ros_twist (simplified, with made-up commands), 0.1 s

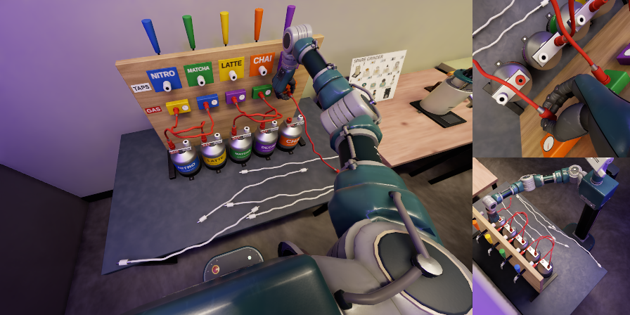R 660 -426 291, 18 -63 -76, -5 76 -65, 12, tips 15 33 124, 24 61 126, 7 60 125, -10 43 56, -22 42 51. Base. Head -16 56. Camera 123 -25 719, 53 -15 -83, -28 -96 0

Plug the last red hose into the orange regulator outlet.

twist: {linear: {x: 0.000, y: 0.000, z: 0.000}, angular: {x: 0.00, y: 0.00, z: 0.00}}
gripper: {position: 0.000}
thumb: {thumb_x: 0.000, thumb_y: 0.000, thumb_z: 0.000}
index: {index_x: 0.000, index_y: 0.000, index_z: 0.000}
middle: {middle_x: 0.000, middle_y: 0.000, middle_z: 0.000}
ring: {ring_x: 0.000, ring_y: 0.000, ring_z: 0.000}
little: {little_x: 0.000, little_y: 0.000, little_z: 0.000}
cmd_vel: {linear: {x: 0.000, y: 0.000}, angular: {z: 0.00}}
head: {pan: 0.00, tilt: 0.00}
